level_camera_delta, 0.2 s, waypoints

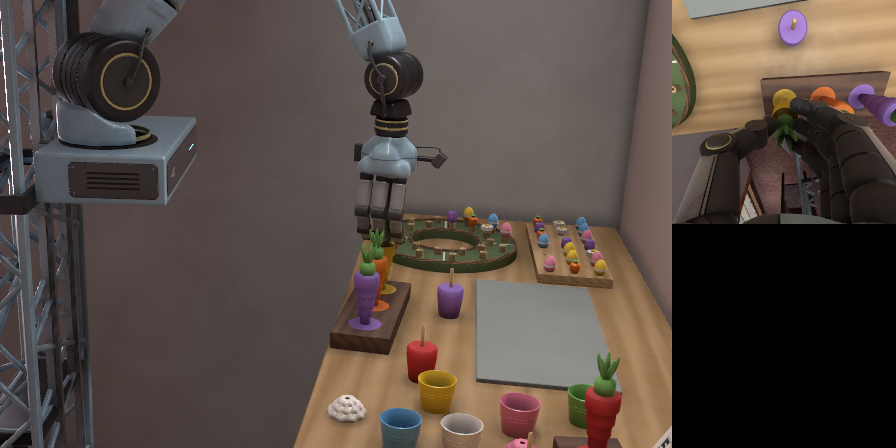R 108 487 1583, 0 100 1, -32 0 -95, 21, tips 0 -21 176, 30 16 177, 0 23 178, -30 16 177. Base. Camera 636, 1 29 96, 100 -3 0

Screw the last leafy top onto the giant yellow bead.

R499501499500554500484t500509497i500498499m500490497r500498499 B500500500
